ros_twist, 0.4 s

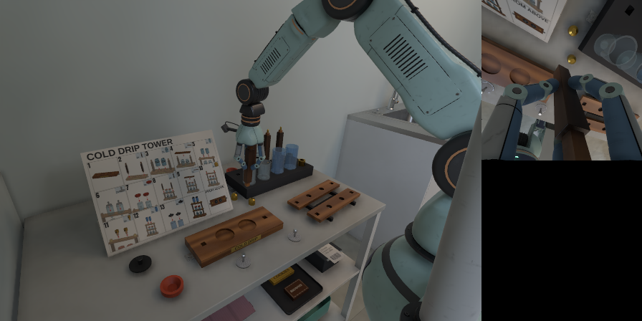R 537 65 180, 6 -3 -100, 0 -100 3, 17, tips 0 -13 145, 17 9 146, -16 8 146. Base. Camera -101 548 568, 74 -52 -42, -57 -82 3

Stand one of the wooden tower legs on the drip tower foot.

twist: {linear: {x: -0.195, y: -0.004, z: -0.079}, angular: {x: 0.01, y: 0.02, z: 0.00}}
gripper: {position: 0.002}
thumb: {thumb_x: 0.000, thumb_y: 0.000, thumb_z: 0.000}
index: {index_x: -0.002, index_y: 0.000, index_z: -0.001}
middle: {middle_x: 0.003, middle_y: 0.001, middle_z: 0.000}
cmd_vel: {linear: {x: 0.000, y: 0.000}, angular: {z: 0.000}}
